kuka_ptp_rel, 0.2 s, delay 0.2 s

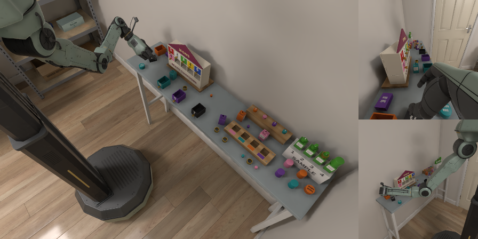R joints -41 32 63 -49 -108 150, 636 222 76, 57 -18 -80, -30 -95 0, 32, tips 20 21 149, 19 91 150, 8 53 90, -14 48 80. Torso joints 689. Base. Camera 72 -767 1008, 34 44 -83, 77 -63 -2

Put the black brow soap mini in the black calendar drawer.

PTP_REL {A1 -0.54, A2 2.24, A3 -5.02, A4 2.03, A5 0.38, A6 2.73}
GRIP(32.0)
